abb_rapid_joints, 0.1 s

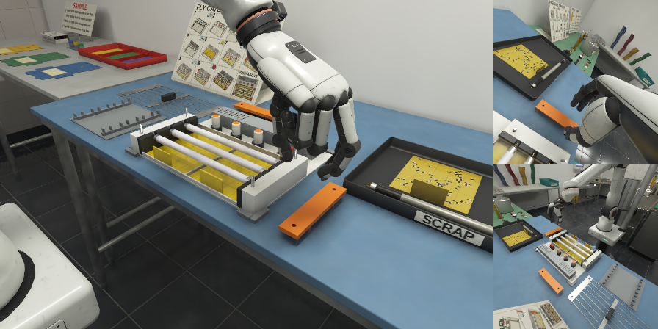R joints 14 1 118 -64 67 78, 499 -243 119, 0 -3 -100, 6 -100 3, 52, tips 21 30 177, 33 103 178, 9 103 178, -14 57 94, -30 56 85. Torso joints 416. Base. Camera 77 -471 380, 66 55 -50, 65 -76 1
MoveAbsJ [14.2,0.7,118.2,-63.6,67.1,78.0], vmax, fine, tool0;
g_MoveTo 52.0;
Set_thumb [21.4,30.0,176.7];
Set_index [33.4,103.1,178.2];
Set_middle [8.7,103.4,178.0];
Set_ring [-14.2,56.9,93.9];
Set_little [-30.1,55.7,84.6];
Set_torso [416.3];
Set_base [0.0,0.0,0.0];

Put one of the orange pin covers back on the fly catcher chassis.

MoveAbsJ [15.8,3.8,118.5,-65.2,65.9,82.5], vmax, fine, tool0;
g_MoveTo 52.2;
Set_thumb [21.5,29.7,176.8];
Set_ring [-14.6,57.1,93.1];
Set_little [-30.5,55.6,84.0];
Set_base [0.0,-0.1,0.0];
